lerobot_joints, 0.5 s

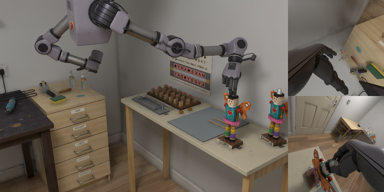R joints 57 3 30 -27 -110 126, 588 -402 1077, 0 -1 -100, -69 -72 0, 15, tips 15 32 124, 22 63 125, 5 62 124, -12 43 56, -28 40 51. L joints -55 15 122 -48 -92 32, 23 484 1012, -69 59 -42, -71 -66 24, 96, tips 15 12 123, 26 -105 124, 5 -106 125, -16 -106 122, -40 -102 103. Torso joints 788. Base. Camera -281 -1641 1643, 30 88 -37, 94 -33 -3
{"right_j1.pos": 56.7, "right_j2.pos": 3.5, "right_j3.pos": 30.3, "right_j4.pos": -27.5, "right_j5.pos": -110.5, "right_j6.pos": 126.2, "right_grip.pos": 16, "right_thumb_x.pos": 14.6, "right_thumb_y.pos": 31.6, "right_thumb_z.pos": 123.9, "right_index_x.pos": 21.8, "right_index_y.pos": 62.5, "right_index_z.pos": 125.1, "right_middle_x.pos": 5.0, "right_middle_y.pos": 61.6, "right_middle_z.pos": 124.4, "right_ring_x.pos": -11.8, "right_ring_y.pos": 43.2, "right_ring_z.pos": 55.6, "right_little_x.pos": -27.8, "right_little_y.pos": 40.4, "right_little_z.pos": 50.7, "left_j1.pos": -55.1, "left_j2.pos": 15.2, "left_j3.pos": 122.3, "left_j4.pos": -47.7, "left_j5.pos": -92.2, "left_j6.pos": 32.5, "left_grip.pos": 100, "left_thumb_x.pos": 15.0, "left_thumb_y.pos": 12.0, "left_thumb_z.pos": 123.1, "left_index_x.pos": 25.9, "left_index_y.pos": -105.4, "left_index_z.pos": 124.4, "left_middle_x.pos": 5.0, "left_middle_y.pos": -106.2, "left_middle_z.pos": 125.3, "left_ring_x.pos": -16.1, "left_ring_y.pos": -106.3, "left_ring_z.pos": 121.7, "left_little_x.pos": -39.7, "left_little_y.pos": -102.0, "left_little_z.pos": 103.2, "t1.pos": 787.7, "forward.pos": 0.0, "left.pos": 0.0, "turn_left.pos": 0.0}

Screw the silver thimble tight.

{"right_j1.pos": 54.6, "right_j2.pos": 3.3, "right_j3.pos": 34.1, "right_j4.pos": -28.9, "right_j5.pos": -110.3, "right_j6.pos": 122.4, "right_grip.pos": 19, "right_thumb_x.pos": 14.7, "right_thumb_y.pos": 30.5, "right_thumb_z.pos": 124.2, "right_index_x.pos": 21.9, "right_index_y.pos": 64.0, "right_index_z.pos": 125.3, "right_middle_x.pos": 5.0, "right_middle_y.pos": 62.9, "right_middle_z.pos": 124.4, "right_ring_x.pos": -11.6, "right_ring_y.pos": 43.3, "right_ring_z.pos": 55.6, "right_little_x.pos": -27.4, "right_little_y.pos": 39.7, "right_little_z.pos": 51.3, "left_j1.pos": -55.2, "left_j2.pos": 15.3, "left_j3.pos": 122.4, "left_j4.pos": -47.6, "left_j5.pos": -92.2, "left_j6.pos": 32.5, "left_grip.pos": 100, "left_thumb_x.pos": 15.0, "left_thumb_y.pos": 12.0, "left_thumb_z.pos": 123.1, "left_index_x.pos": 25.9, "left_index_y.pos": -105.4, "left_index_z.pos": 124.4, "left_middle_x.pos": 5.0, "left_middle_y.pos": -106.2, "left_middle_z.pos": 125.3, "left_ring_x.pos": -16.1, "left_ring_y.pos": -106.3, "left_ring_z.pos": 121.7, "left_little_x.pos": -39.7, "left_little_y.pos": -102.0, "left_little_z.pos": 103.2, "t1.pos": 787.6, "forward.pos": 0.0, "left.pos": 0.1, "turn_left.pos": 0.0}
